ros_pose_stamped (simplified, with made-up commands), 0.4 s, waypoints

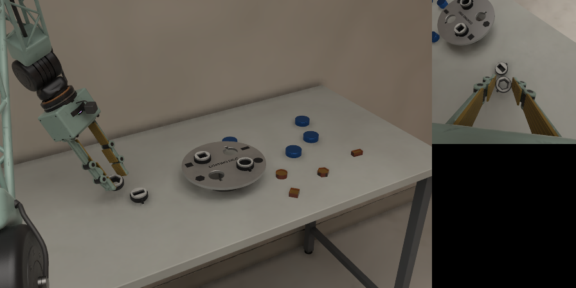R 706 128 78, 3 -40 -91, -95 27 -15, 48. Base. Camera -280 -337 787, 85 15 -51, 15 -99 -4
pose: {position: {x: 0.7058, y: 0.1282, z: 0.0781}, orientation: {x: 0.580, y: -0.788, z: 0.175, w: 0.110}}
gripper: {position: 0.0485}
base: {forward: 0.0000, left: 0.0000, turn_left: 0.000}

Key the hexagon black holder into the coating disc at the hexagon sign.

pose: {position: {x: 0.7307, y: 0.0555, z: 0.0938}, orientation: {x: 0.185, y: -0.977, z: 0.077, w: 0.076}}
gripper: {position: 0.0439}
